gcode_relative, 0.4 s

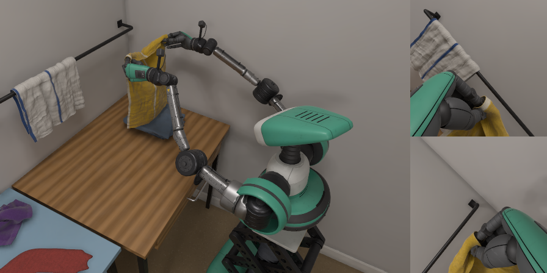R 819 -191 1338, 70 70 -14, 71 -70 -2, 0, tips 14 42 124, 21 51 126, 2 46 125, -13 47 121, -27 49 109. L 798 55 1333, 85 -52 -11, -52 -85 0, 0, tips 14 -42 124, 22 -50 126, 3 -48 126, -12 -47 122, -28 -49 109. Base. Camera -59 813 1952, 38 -63 -67, -81 -58 9

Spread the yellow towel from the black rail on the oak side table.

T1 G91 G1 X-13.0 Y-2.5 Z38.3 A0.7 B-1.0 C0.0 S0.0
T2 G91 G1 X-14.3 Y-3.1 Z39.3 A-0.9 B-1.5 C0.0 S0.0
